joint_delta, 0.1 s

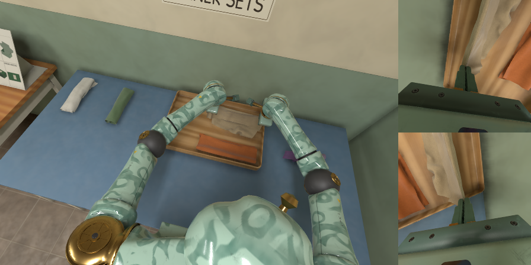R joints 80 13 -61 58 71 -93 -23, 714 -131 147, 46 -1 -89, 89 -1 46, 2. L joints 80 6 -57 54 66 -93 -24, 719 92 152, 49 -1 -87, -87 0 -49, 2. Torso joints 288. Base. Camera 103 63 874, 53 8 -85, 23 -97 5

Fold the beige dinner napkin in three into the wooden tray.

R500500500500500499501502 L500501500502500498501498 B500500500
